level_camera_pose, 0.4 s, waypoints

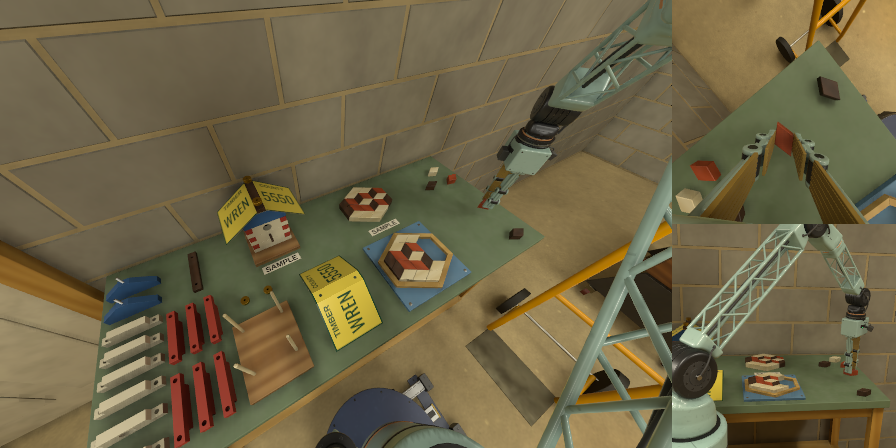R 582 592 615, 0 100 1, -32 1 -95, 33. Base. Camera 671, 0 77 64, 100 0 0
R645648404500600501468501405033 B500500500

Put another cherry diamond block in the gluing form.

R616645379500600500437500423026
